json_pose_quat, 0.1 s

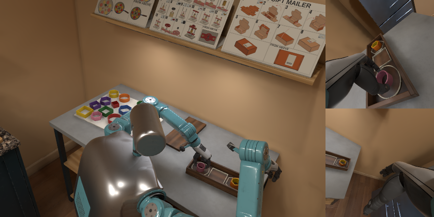R 436 -363 390, 0 0 -100, 100 0 0, 96, tips 15 -12 123, 21 106 124, 4 106 125. L 527 48 41, 0 1 -100, -70 72 1, 25, tips 16 -19 124, 15 -72 125, 6 -44 63. Base. Camera -190 -759 1110, 40 72 -56, 89 -45 6
{"right": {"position": [0.436, -0.363, 0.390], "rotation": [0.001, -0.707, -0.707, 0.001], "gripper": 0.096, "thumb": [0.015, -0.012, 0.123], "index": [0.021, 0.106, 0.124], "middle": [0.004, 0.106, 0.125]}, "left": {"position": [0.527, 0.048, 0.041], "rotation": [0.001, -0.377, 0.926, 0.007], "gripper": 0.025, "thumb": [0.016, -0.019, 0.124], "index": [0.015, -0.072, 0.125], "middle": [0.006, -0.044, 0.063]}, "base": [0.000, 0.000, 0.000]}

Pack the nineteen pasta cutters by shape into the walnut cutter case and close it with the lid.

{"left": {"position": [0.526, 0.048, 0.041], "rotation": [0.001, -0.381, 0.925, 0.007], "gripper": 0.011, "thumb": [0.016, -0.020, 0.124], "index": [0.015, -0.071, 0.125], "middle": [0.006, -0.045, 0.063]}}
